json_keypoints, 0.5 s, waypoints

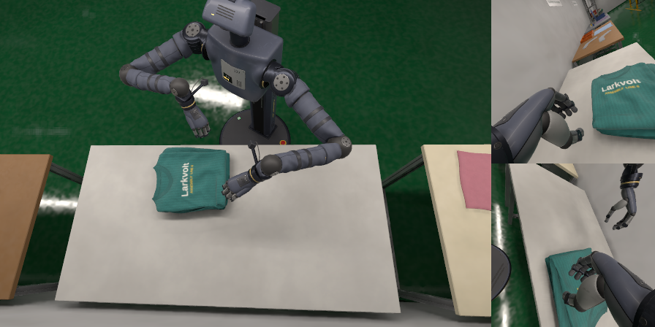R 367 -12 1031, 7 -15 -99, 31 94 -12, 32, tips 15 23 124, 21 71 126, 4 70 125, -13 71 122, -27 72 109. L 520 269 1064, 13 -20 -97, -85 49 -22, 33, tips 15 -23 124, 21 -70 125, 4 -71 125, -13 -71 122, -28 -73 110. Base. Camera 689 517 2107, -25 -24 -94, -55 83 -6
{"right": {"points": [358.5, 5.9, 1149.4, 359.2, -36.3, 1034.1, 375.3, 13.1, 1028.0], "thumb": [15.2, 23.3, 124.3], "index": [21.4, 70.7, 125.5], "middle": [3.9, 70.4, 124.8], "ring": [-12.9, 71.1, 121.9], "little": [-27.5, 72.4, 109.2]}, "left": {"points": [504.2, 293.3, 1180.2, 498.1, 281.5, 1058.0, 542.8, 255.9, 1069.7], "thumb": [15.2, -22.8, 124.1], "index": [21.0, -70.4, 125.1], "middle": [4.3, -70.8, 125.2], "ring": [-12.7, -70.8, 121.7], "little": [-28.0, -73.2, 109.6]}, "base": [0.0, 0.0, 0.000]}

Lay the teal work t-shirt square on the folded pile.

{"right": {"points": [398.4, -93.2, 1159.2, 388.2, -125.6, 1041.2, 414.4, -80.3, 1038.1], "thumb": [15.1, 23.2, 125.0], "index": [21.4, 71.3, 125.4], "middle": [3.9, 71.1, 124.9], "ring": [-12.4, 71.8, 121.8], "little": [-27.4, 71.9, 109.8]}, "left": {"points": [509.5, 276.6, 1217.8, 497.1, 273.4, 1095.5, 543.5, 248.3, 1103.1], "thumb": [15.2, -22.6, 124.1], "index": [20.9, -70.7, 125.1], "middle": [4.0, -71.5, 125.4], "ring": [-12.5, -71.2, 121.1], "little": [-27.9, -73.3, 109.6]}}
